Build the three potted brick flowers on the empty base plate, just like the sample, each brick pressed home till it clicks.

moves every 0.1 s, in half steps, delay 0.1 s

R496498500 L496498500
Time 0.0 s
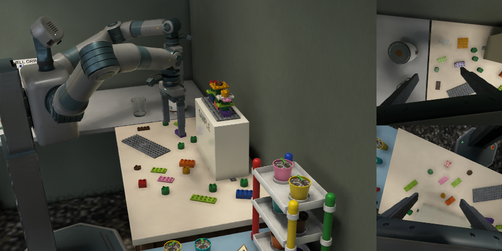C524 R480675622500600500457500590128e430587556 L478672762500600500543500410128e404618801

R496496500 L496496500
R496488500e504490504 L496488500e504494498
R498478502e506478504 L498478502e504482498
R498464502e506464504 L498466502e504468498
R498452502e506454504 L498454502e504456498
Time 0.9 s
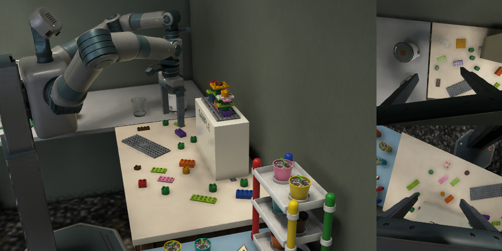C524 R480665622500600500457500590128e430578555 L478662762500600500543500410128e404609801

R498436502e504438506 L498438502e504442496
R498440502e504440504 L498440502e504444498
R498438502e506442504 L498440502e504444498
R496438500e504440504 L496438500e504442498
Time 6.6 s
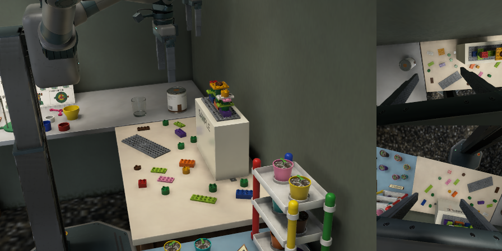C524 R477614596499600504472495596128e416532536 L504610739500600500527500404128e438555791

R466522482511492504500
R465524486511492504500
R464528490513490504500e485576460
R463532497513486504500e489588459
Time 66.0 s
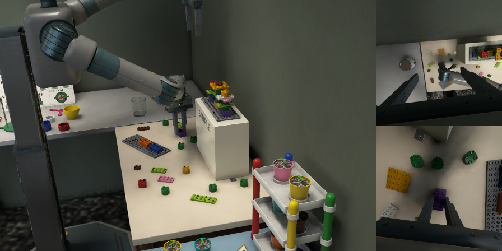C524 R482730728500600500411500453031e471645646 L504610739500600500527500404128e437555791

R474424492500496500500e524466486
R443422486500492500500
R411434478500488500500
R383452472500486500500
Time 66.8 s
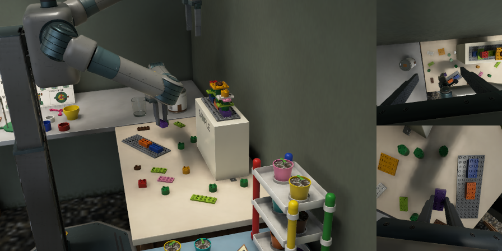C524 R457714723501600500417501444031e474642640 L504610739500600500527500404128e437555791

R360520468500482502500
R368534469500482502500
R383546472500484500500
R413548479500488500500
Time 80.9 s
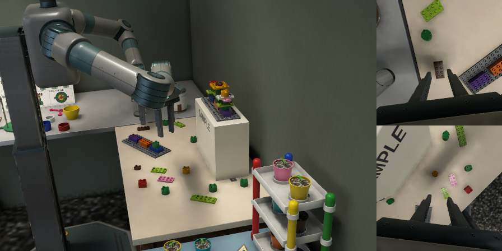C524 R470691644500600500427500431048e466614560 L434723750500600500519500402048e408620822

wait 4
R496498503 L496496501
hold
hold
R498498500
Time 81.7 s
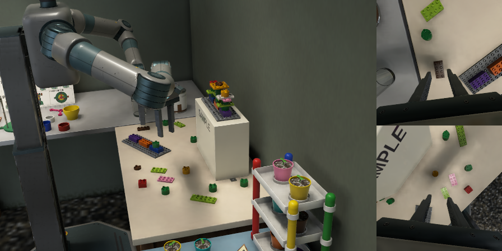C524 R470691644500600500427500431048e466614560 L434723750500600500519500402048e407620823

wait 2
L500518500
L502536500
L502550500
L502550500
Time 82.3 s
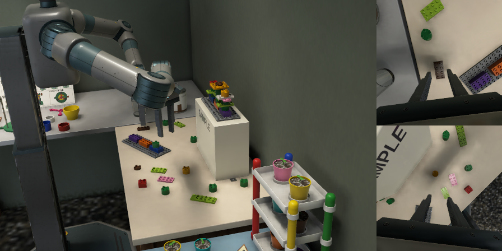C524 R470691644500600500427500431048e466614560 L434725750500600500519500402048e407621822

L500538498
L498524498500502498492
hold
L498504500500500500460
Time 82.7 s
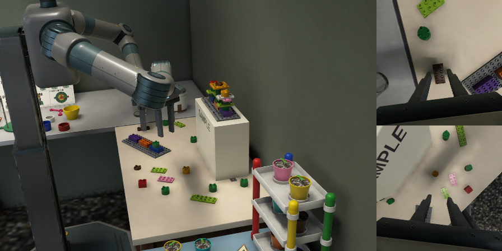C524 R470691644500600500427500431048e466614560 L434732750500600500519500402041e407625820

hold
L498500500500500500500
L498500500
L498496500
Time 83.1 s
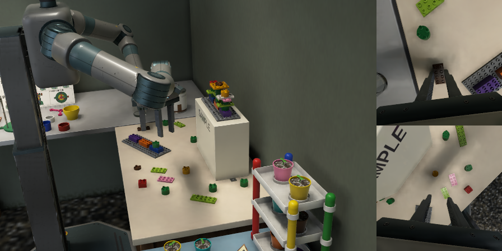C524 R470691644500600500427500431048e466614560 L434732750500600500519500402031e407625820

L498484500
L498468498
L499446486500508500500
L502432467500518500500
L508434431500538500500e567468464
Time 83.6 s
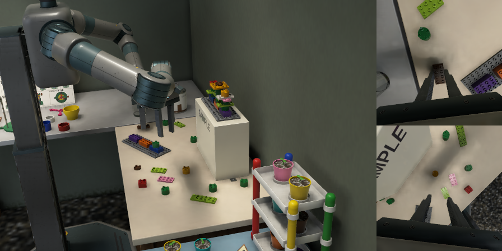C524 R470691644500600500427500431048e466614560 L434729750500600500518500402031e407623821

L512448398500556500500e594478434
L516464373500572500500e615486404
L517476361500582500500
L517482357500586500500
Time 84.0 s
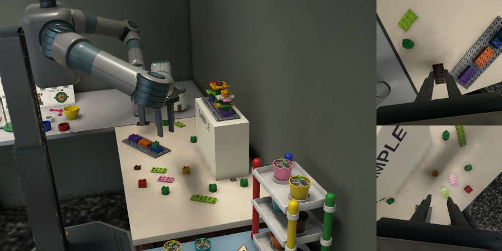C524 R470691644500600500427500431048e467614560 L436720737500600500493500400031e419620813

L516488355500586500500
L515496359500582500500
L513506370498574500500
L511516403498558500500
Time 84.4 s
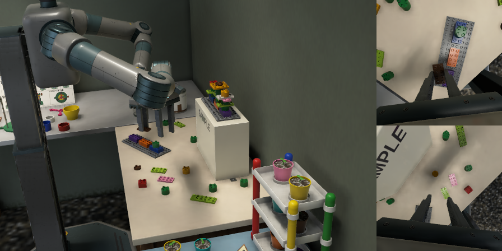C524 R470691644500600500427500431048e467614560 L439718714500600500449500414031e437619793

L507524436498540500500
L503520469500522498500
hold
L498504498500504498500
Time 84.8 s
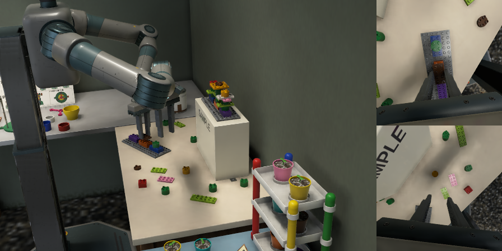C524 R470691644500600500427500431048e467614560 L441721701499600500428500431031e444620779

hold
hold
hold
L498508500
L498516500
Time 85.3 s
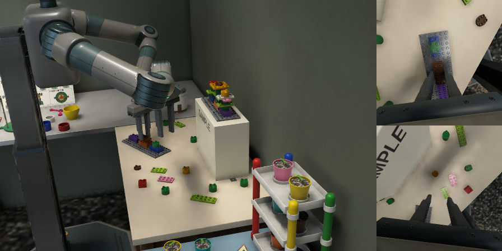C524 R470691644500600500427500431048e466614560 L441722701500600500427500432031e444621779

L498520500
L498516500
L498510502
hold
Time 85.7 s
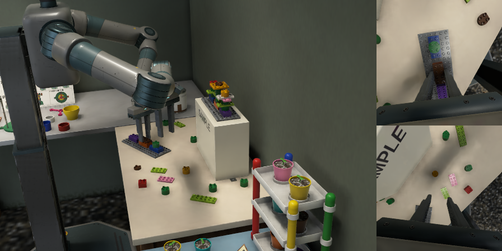C524 R470691644500600500427500431048e466614560 L441724701500600500427500432031e444622778

hold
L496502503
hold
L498504500
hold
L498506502
L498512502
L498518502
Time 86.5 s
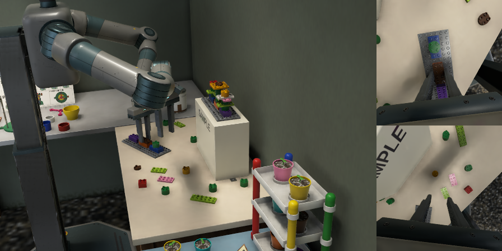C524 R470691644500600500427500431048e467614560 L441725701501600500427500432031e443623778

L498524502
L498528502
L498530502
L498528502
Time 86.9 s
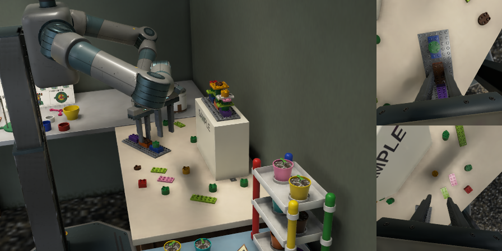C524 R470691644500600500427500431048e466614560 L441725701500600500427500432031e443623778

L498518502
L496508503
L496506503
hold
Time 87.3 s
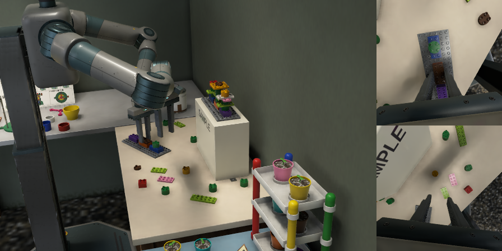C524 R470691644500600500427500431048e467614560 L441725701500600500427500432031e443623778

hold
hold
L498498502
L498492502
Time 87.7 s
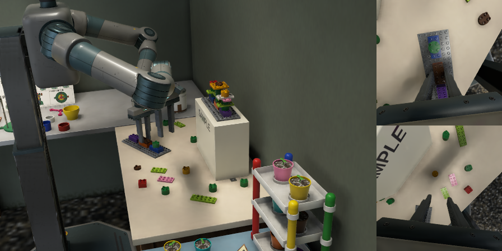C524 R470691644500600500427500431048e467614560 L441725701500600500427500432031e443623778

L498490502
hold
hold
hold
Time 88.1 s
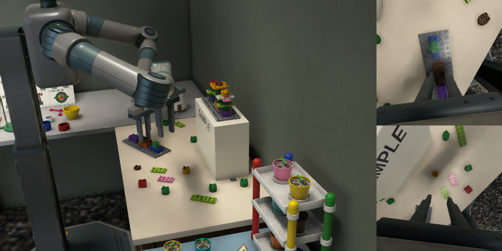C524 R470691644500600500427500431048e467614560 L441724701500600500427500432031e444622778

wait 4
L498502502
L498506502
hold
hold
